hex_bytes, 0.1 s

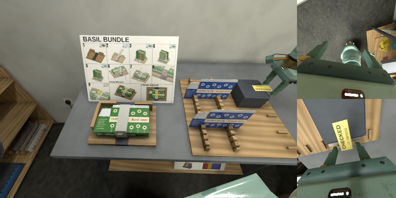R 555 445 444, 0 100 0, 4 0 100, 56. L -630 437 13, 6 100 -4, 55 0 84, 110. Base. Head -15 50. Camera 538, 0 77 64, 100 0 0

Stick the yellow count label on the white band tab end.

7FF802808800800800B4D800800800800800800000800800800800800
